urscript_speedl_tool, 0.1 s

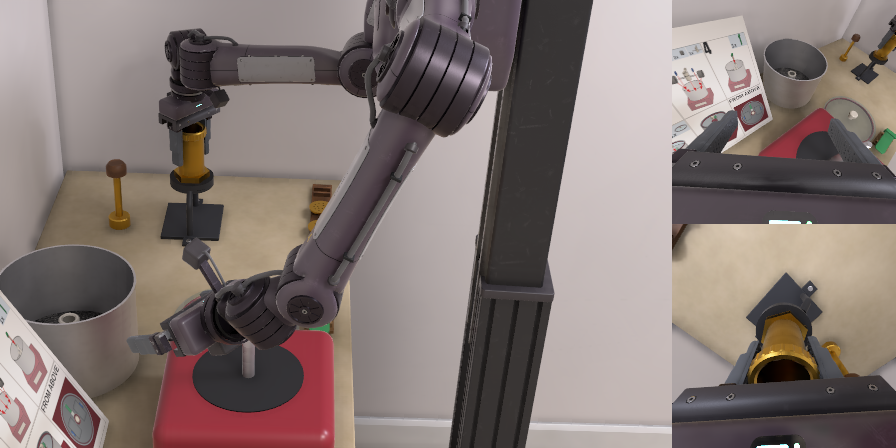R -224 987 1811, 0 100 0, -64 0 -76, 55. L -166 859 1128, -57 55 61, 68 -9 72, 110. Base. Camera 1141, 3 53 85, 100 -5 0

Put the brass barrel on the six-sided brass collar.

speedl(in_tool([0.000, 0.000, 0.000, 0.03, 0.01, 2.21]), a=5) # right
rq_move(155) # right
speedl(in_tool([0.000, 0.000, 0.000, 0.00, 0.00, 0.00]), a=5) # left
rq_move(0) # left
set_base([0.000, 0.000, 0.00])
